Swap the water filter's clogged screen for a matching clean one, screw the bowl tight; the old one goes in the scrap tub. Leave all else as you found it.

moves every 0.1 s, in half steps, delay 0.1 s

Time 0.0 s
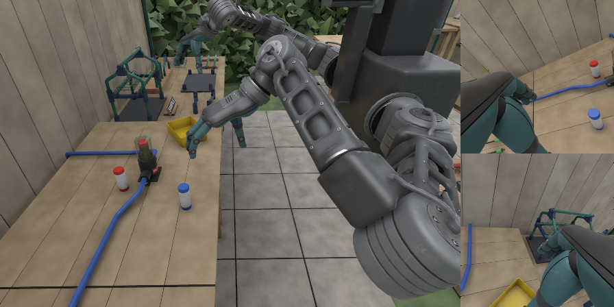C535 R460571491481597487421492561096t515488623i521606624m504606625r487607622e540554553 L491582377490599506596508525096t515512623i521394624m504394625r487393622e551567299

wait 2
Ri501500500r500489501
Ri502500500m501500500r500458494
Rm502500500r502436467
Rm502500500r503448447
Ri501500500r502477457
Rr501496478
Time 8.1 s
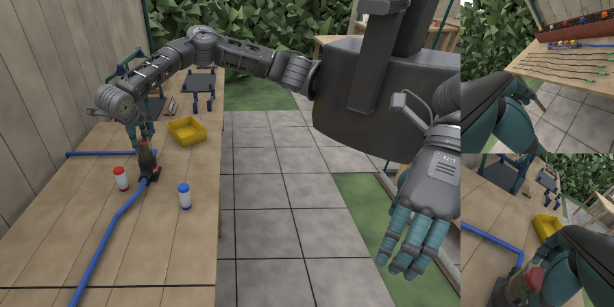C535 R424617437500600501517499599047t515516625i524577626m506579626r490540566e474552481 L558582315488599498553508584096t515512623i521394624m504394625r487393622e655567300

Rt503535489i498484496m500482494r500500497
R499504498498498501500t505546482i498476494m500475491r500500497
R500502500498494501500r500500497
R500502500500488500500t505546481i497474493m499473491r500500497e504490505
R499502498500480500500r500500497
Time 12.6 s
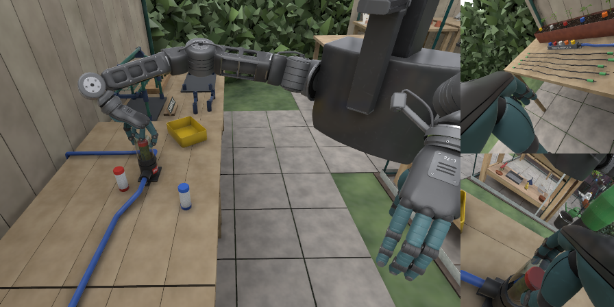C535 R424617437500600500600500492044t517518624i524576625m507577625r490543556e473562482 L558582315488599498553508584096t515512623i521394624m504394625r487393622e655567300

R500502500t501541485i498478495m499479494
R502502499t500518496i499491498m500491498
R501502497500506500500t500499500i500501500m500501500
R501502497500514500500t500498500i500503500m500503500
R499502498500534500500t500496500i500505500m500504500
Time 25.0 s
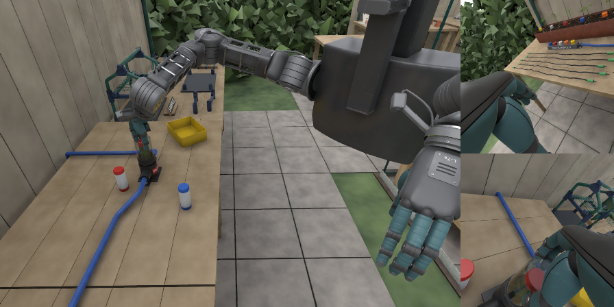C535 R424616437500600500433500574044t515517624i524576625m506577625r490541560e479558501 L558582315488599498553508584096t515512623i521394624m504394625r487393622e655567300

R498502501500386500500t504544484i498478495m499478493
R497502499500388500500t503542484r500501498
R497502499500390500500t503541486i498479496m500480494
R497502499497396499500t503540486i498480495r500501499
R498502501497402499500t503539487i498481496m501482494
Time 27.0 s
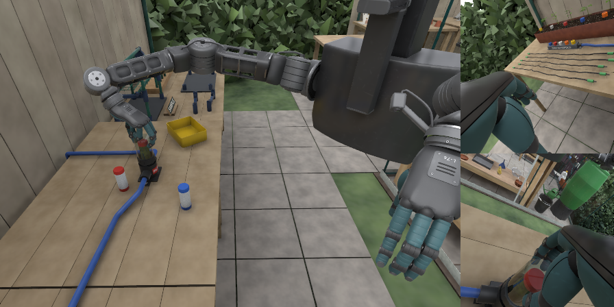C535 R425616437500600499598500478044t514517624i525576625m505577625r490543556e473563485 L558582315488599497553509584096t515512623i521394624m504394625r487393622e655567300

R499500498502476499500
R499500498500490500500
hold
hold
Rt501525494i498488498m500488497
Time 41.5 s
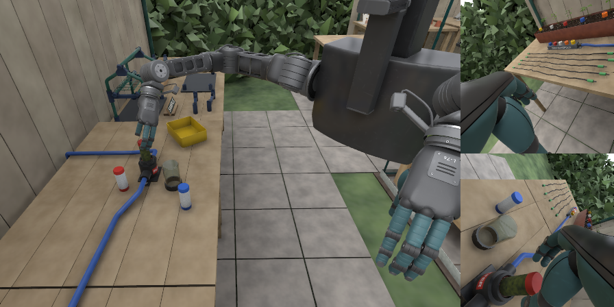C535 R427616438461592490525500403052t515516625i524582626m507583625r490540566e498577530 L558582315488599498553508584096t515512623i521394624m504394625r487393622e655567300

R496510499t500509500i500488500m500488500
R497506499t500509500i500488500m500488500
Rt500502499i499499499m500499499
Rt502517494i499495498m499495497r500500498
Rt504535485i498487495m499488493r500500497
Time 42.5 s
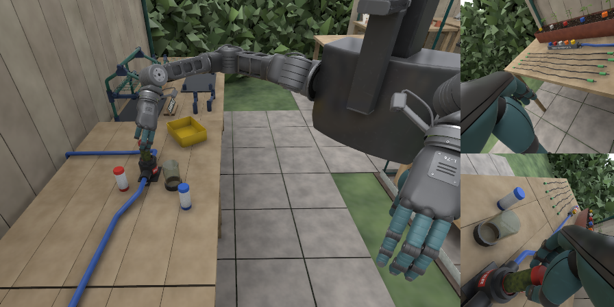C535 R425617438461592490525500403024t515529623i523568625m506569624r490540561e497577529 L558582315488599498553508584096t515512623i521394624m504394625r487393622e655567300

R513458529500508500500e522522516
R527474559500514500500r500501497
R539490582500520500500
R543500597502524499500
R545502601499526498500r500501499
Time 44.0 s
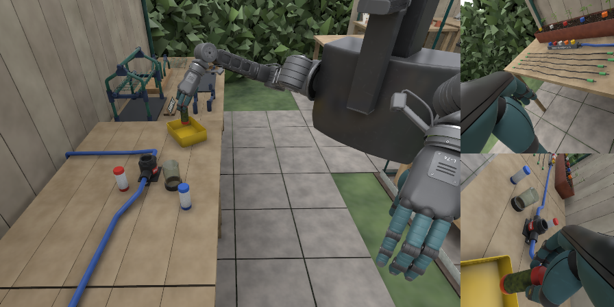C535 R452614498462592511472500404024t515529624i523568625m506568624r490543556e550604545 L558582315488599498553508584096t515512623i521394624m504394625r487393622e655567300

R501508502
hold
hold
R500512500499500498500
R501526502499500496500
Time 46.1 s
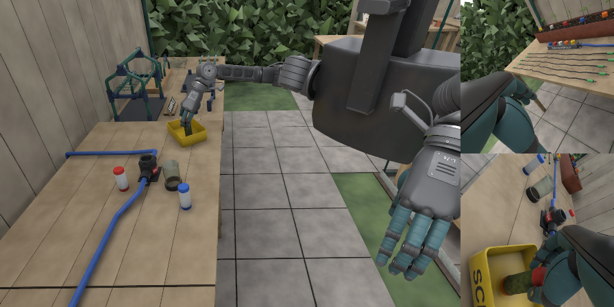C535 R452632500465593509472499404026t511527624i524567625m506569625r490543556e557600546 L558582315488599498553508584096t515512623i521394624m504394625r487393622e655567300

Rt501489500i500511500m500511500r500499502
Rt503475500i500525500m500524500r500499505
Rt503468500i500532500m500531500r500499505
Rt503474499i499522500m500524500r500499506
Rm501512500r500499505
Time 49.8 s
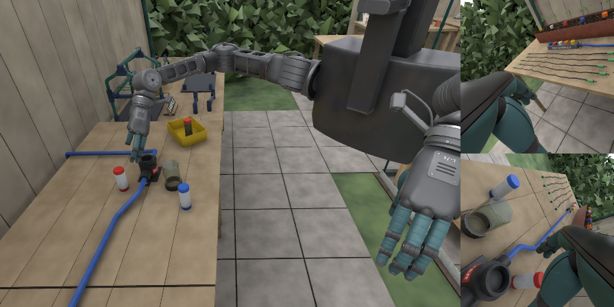C535 R418620431459591490525500403096t515489623i524604625m507605625r490540566e493574525 L558582315488599497553509584096t515512623i521394624m504394625r487393622e655567300

R471504448499488503500
R485502471
R494502489
hold
hold
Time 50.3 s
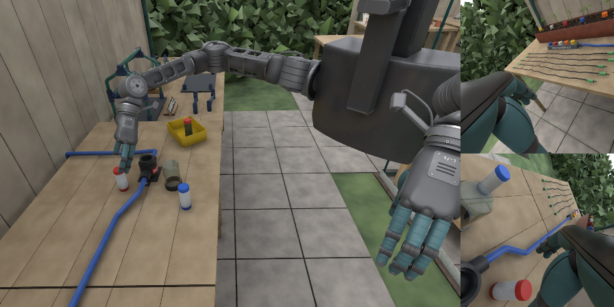C535 R413621421459590486532500405096t515489623i524604625m507605625r490540566e484570513 L558582315488599498553508584096t515512623i521394624m504394625r487393622e655567300

R496510499501498502500t500509501i500494501m500494500
R491520497t500516501i500487500m500488500
R486532494t500515501i500488500m500488500
R484536495t500512500i500490499m500488500
R484536495t500513500i500488500m500488500
R486532496t500514500i500488500m500488500
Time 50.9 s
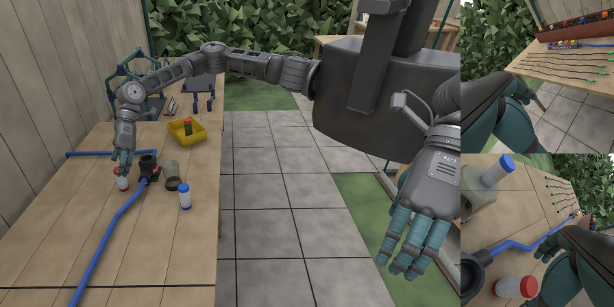C535 R410627420458590486533500406070t515506625i524590625m507591625r490540566e482570511 L558582315488599498553508584096t515512623i521394624m504394625r487393622e655567300

R489526497t500512500i500488500m500488500e493498485
R493518498t500510500i500488500m500488500e494494489
R495508497t500509500i500488500m500488500
R496506499t500509500i500488500m500488500
Rt500501500i500499500m500498500
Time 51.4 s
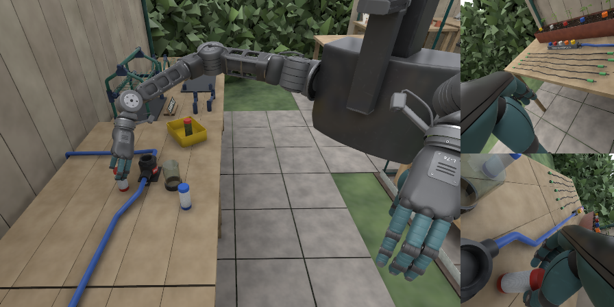C535 R408633419458590486533501406033t515523625i524571625m507572626r490540566e480570507 L558582315488599498553508584096t515512623i521394624m504394625r487393622e655567300

Rt501513496i499495498m500495497r500500499
Rt504531488i498487495m499488494r500500497
Rt506544478i497477492m499479490
R500492500i497477492r500500497
R500484500t506542479i497475491m499477490r500500497
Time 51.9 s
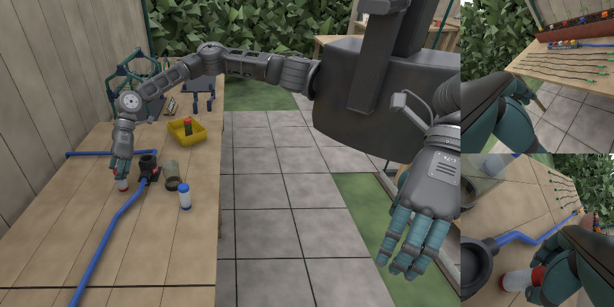C535 R407633419458590486533501406025t515528623i524568625m506568625r490540564e480570507 L558582315488599498553508584096t515512623i521394624m504394625r487393622e655567300

R500472500
R500464500r500500497
R500444500501502497500
R501428502501504496500t506543478r500501497
R510422512501506496500
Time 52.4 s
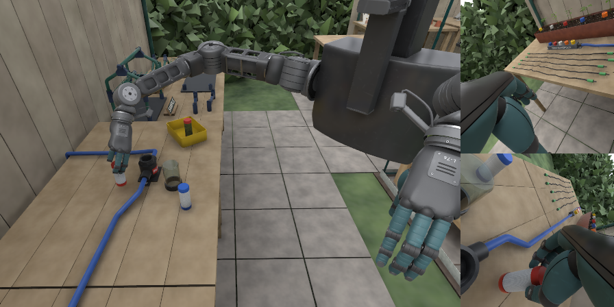C535 R408623419459590487532501405024t515528624i525567625m507567625r490540559e481568508 L558582315488599498553508584096t515512623i521394624m504394625r487393622e655567300

R525430526501506496500
R546446546501506496500r500501498
R560466563503508495500
R564486568503506495500
R557500560501504496500
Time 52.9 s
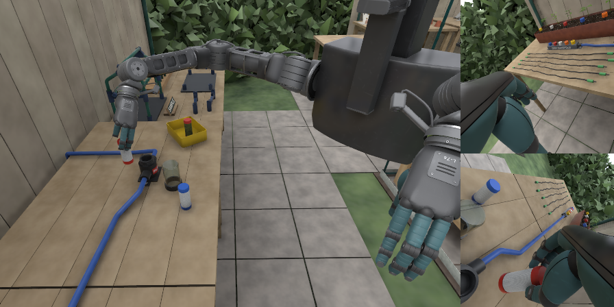C535 R416609428461592489527500404024t515528624i525567625m507568625r490542556e488570519 L558582315488599498553508584096t515512623i521394624m504394625r487393622e655567300

R540512540
R522520522499502498500
R507516508
hold
hold
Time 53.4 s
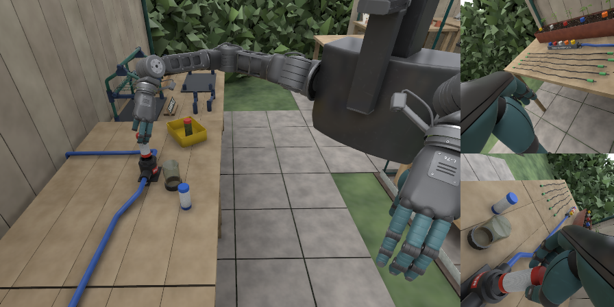C535 R425612437463592491525500403024t515528624i525567625m507568625r490542556e496575528 L558582315488599498553508584096t515512623i521394624m504394625r487393622e655567300

R500500500
hold
R501508502
R497516505498500501500
R499518503
R499516503
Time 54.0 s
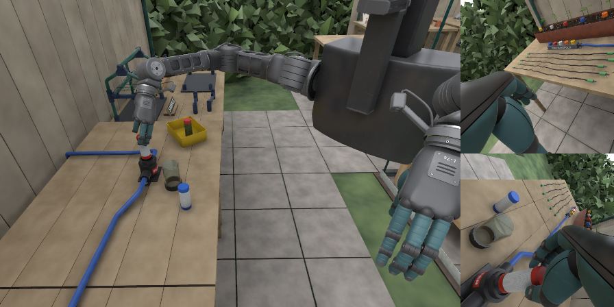C535 R425614438463592490525499403024t515528624i525567625m507568625r490542556e496576528 L558582315488599498553508584096t515512623i521394624m504394625r487393622e655567300

R500514500
R500516500
R500518500
R501522502500500500500
R501520502t508543477i495475490r500501500
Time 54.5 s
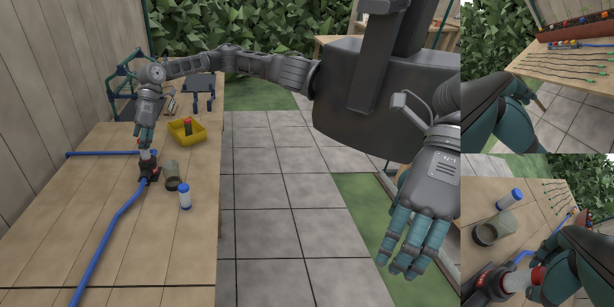C535 R425617438463592489525499403024t514528624i525567625m507568625r490542556e497576529 L558582315488599498553509584096t515512623i521394624m504394625r487393622e655567300

R503518501
hold
hold
hold
Rt504524492i500487496m500489496
Rt500501500i501500500m500499500
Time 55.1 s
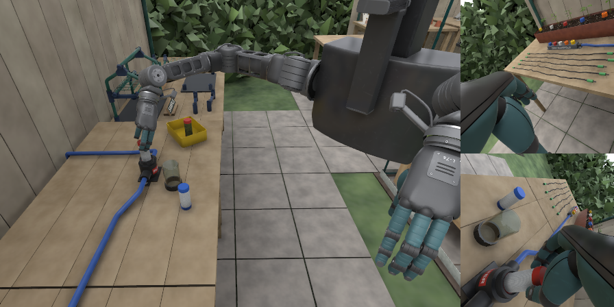C535 R425619438462592489525499403025t514528624i522568625m506568625r490543556e497576529 L558582315488599498553508584096t515512623i521394624m504394625r487393622e655567300

Rt500498500i500502500m500502500
Rt500496500i499504500m500504500
Rt501489500i499511500m500510500r500499502
Rt501475500i500524500m500524500r500498506
Rt501469500i501531500m500531500r500497507
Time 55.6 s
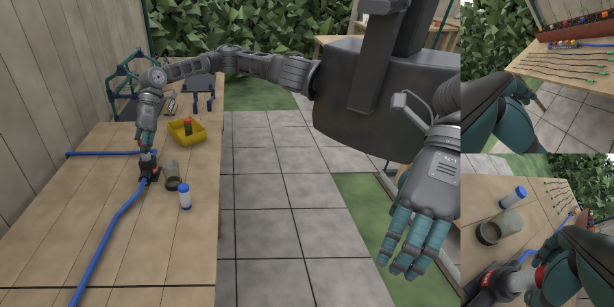C535 R425620438463592490525499403041t514520624i522576625m506575625r490542557e497576529 L558582315488599498553508584096t515512623i521394624m504394625r487393622e655567300

Rt500474499i501522500m500525500r500498506
Rt500486499i501509500r500499504
Ri501502499m500504500r500500503
hold
hold
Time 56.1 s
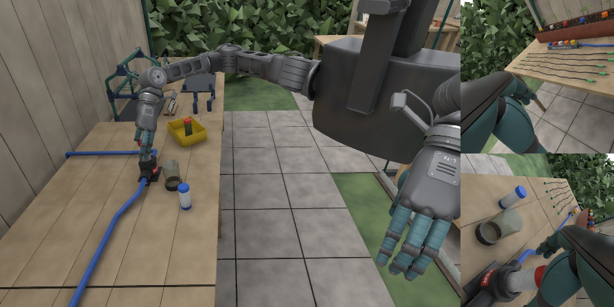C535 R425620438463592490525499403096t515490624i524603625m506604625r490540565e497576529 L558582315488599498553508584096t515512623i521394624m504394625r487393622e655567300

Ri500501500
hold
R500494500
R500484500
R503470501
R505454503
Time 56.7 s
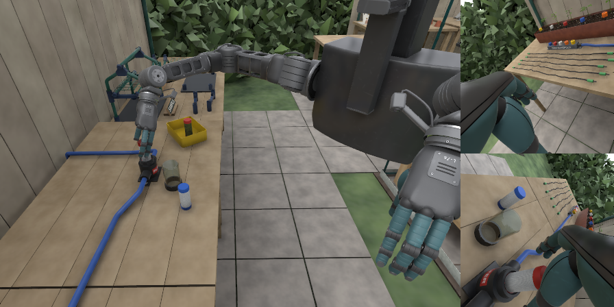C535 R425619438463592490525499403096t515490624i524604625m506605625r490540566e497576529 L558582315488599498553508584096t515512623i521394624m504394625r487393622e655567300

R513442496503502495500
R527438485504506486500
R544448467506510479500
R564468450507512475500
R576494440506512473500
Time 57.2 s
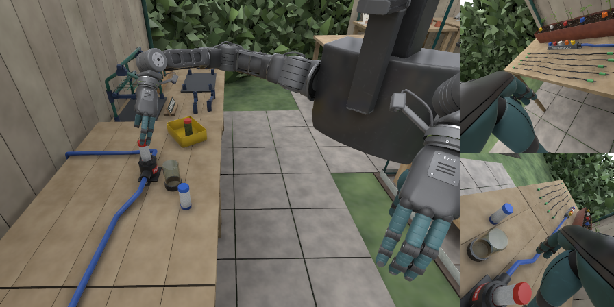C535 R433604434472596494520500402096t515490624i524604625m506605625r490540566e494574527 L558582315488599498553508584096t515512623i521394624m504394625r487393622e655567300

R575516438504512472500
R558538452504510473500
R535556470503510476500
R515562487502508480500
R505552496501506485500
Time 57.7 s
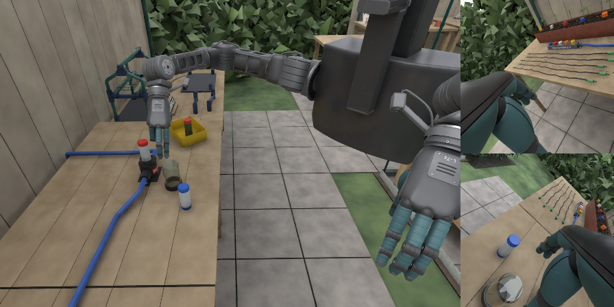C535 R448613422495600500510500400096t515490624i524604625m506605625r490540566e491572523 L558582315488599498553508584096t515512623i521394624m504394625r487393622e655567300

R500534500501504491500
R498516501
hold
hold
hold
R500518500t500514501i500487501m500489500
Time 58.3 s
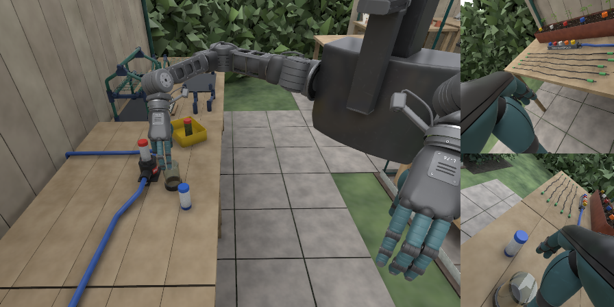C535 R448619422500600501508501400096t515490624i524604625m506605625r490540566e490573522 L558582315488599498553508584096t515512623i521394624m504394625r487393622e655567300

R500538500
R500552500t500512500i500489500m500489500
R500552500498500501500t500509499i500492499m500488500
R500544500t500511500i500491500m500488500
R500528500t500514500i500489500m500488500
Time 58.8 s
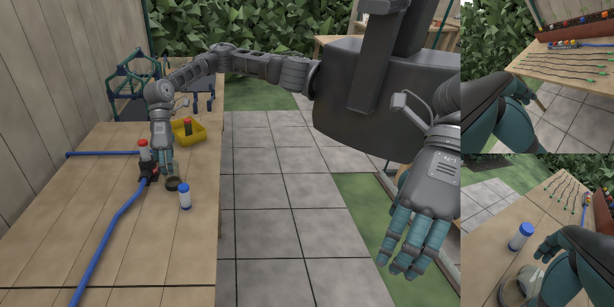C535 R448628422500600500508500400070t515505624i524589626m506591626r490540566e490573522 L558582315488599498553508584096t515512623i521394624m504394625r487393622e655567300

R500514500t500512500i500488500m500488500
R500508500t500505500i500493500m500492500
Rt501511498i499495499m500495498r500500499
Rt503530492i499488497m500488495r500500497
Rt505547483i498479495m499480493
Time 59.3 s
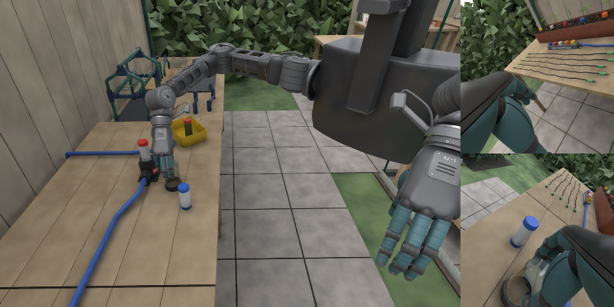C535 R448632422500600500508500400047t515516624i524578626m506578625r490540565e490574522 L558582315488599498553509584096t515512623i521394624m504394625r487393622e655567300

R500500500t505545483i498478495m499479493r500500497
R500492500t505546481i497473493m499475492r500500497
R500482500t505546481
R500464500500496500500r500500497
R500450500500488500500
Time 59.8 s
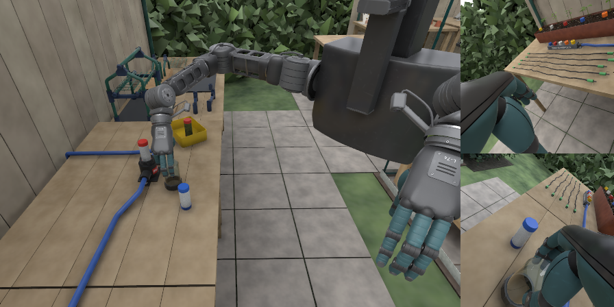C535 R448629422500600500509500400044t515518624i523578625m505577625r490540560e490573522 L558582315488599498553508584096t515512623i521394624m504394625r487393622e655567300

R499438498500476500500i498474494m501477492r500501497
R497432499500466500500t504544482i499475494
R497428499500462500500t504543483i499476494m501478493r500501498
R498428501500462500500t503542485i498477495m500479494r500501499
R500428500500462500500t503540485i497478495r500501499
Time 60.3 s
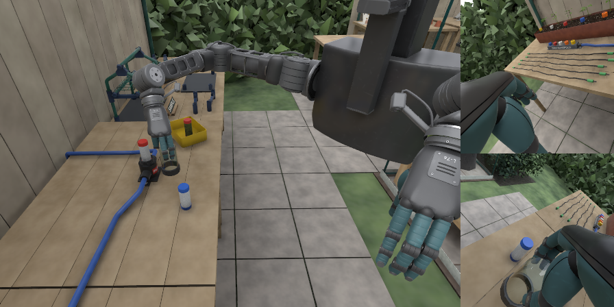C535 R448611422500600500536500407044t514518624i525578625m507577625r490541557e486571517 L558582315488599498553509584096t515512623i521394624m504394625r487393622e655567300

R498430501501462497500t504539487i497479496m499480494r500501499
R491430505501460497500t504537488i497480496m499480494r500501499e477474459
R482434510500460500500t505536488m499481494e479472460
R469444520500462500500t505534489i497481496e478474457
R457458528502462499500m499482494e479478454
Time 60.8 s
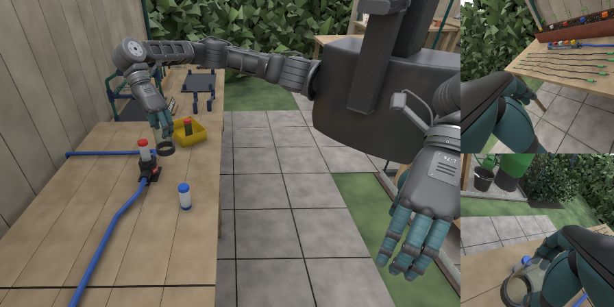C535 R446595423500600499564499423044t514518624i524578625m507578625r490543556e482566509 L558582315488599498553509584096t515512623i521394624m504394625r487393622e655567300

R448472533502462499500t504536488i498480496m499481494
R444482535500462500500t504539487i498478495m499480494
R441494538500462500500t504541485i498477495m500479493
R443502537503462501500
R451518530503464501500e487480445
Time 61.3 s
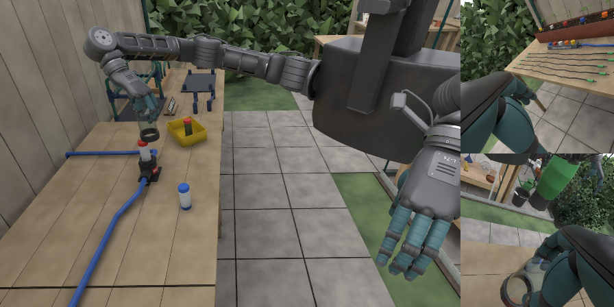C535 R430590434500600499588499452044t515518624i524578625m506577625r490543556e475561493 L558582315488599498553508584096t515512623i521394624m504394625r487393622e655567300

R461532523502466499500e494464449
R474546519500466500500t504540486i497478495m499480494e498466461
R488558510501464502500e495488470
R497568503501464502500e493508479
R500570500500466500500t503539487e494516481
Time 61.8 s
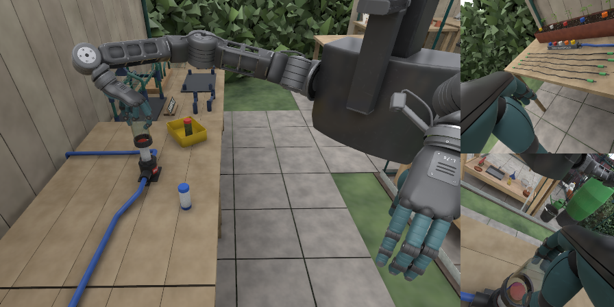C535 R425601437500600500598500479044t515518624i524578625m506577625r490543556e474556485 L558582315488599498553508584096t515512623i521394624m504394625r487393622e655567300

R500558500500476500500
R500544500500488500500
R500526500
hold
R500502500501500502500
